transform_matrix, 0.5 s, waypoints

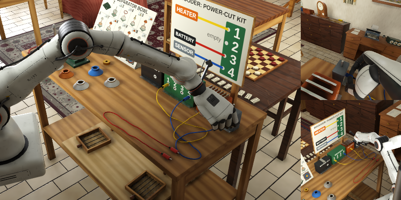R 884 -107 38, 34 14 -93, 37 -93 0, 0, tips 26 52 155, 26 80 158, 9 64 89, -15 62 79, -32 59 72. Base. Camera 235 -1037 951, 27 76 -59, 94 -34 0
matrix: 0.864 0.371 0.339 0.884 0.345 -0.929 0.136 -0.107 0.365 0.000 -0.931 0.038; gripper: 0.000; thumb: 0.026 0.052 0.155; index: 0.026 0.080 0.158; middle: 0.009 0.064 0.089; ring: -0.015 0.062 0.079; little: -0.032 0.059 0.072
base: 0.000 0.000 0.000

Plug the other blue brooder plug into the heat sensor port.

matrix: 0.863 0.374 0.340 0.885 0.348 -0.928 0.136 -0.106 0.366 0.001 -0.931 0.038; gripper: 0.010; thumb: 0.025 0.045 0.155; index: 0.024 0.090 0.157; middle: 0.009 0.062 0.096; ring: -0.015 0.060 0.084; little: -0.031 0.057 0.076
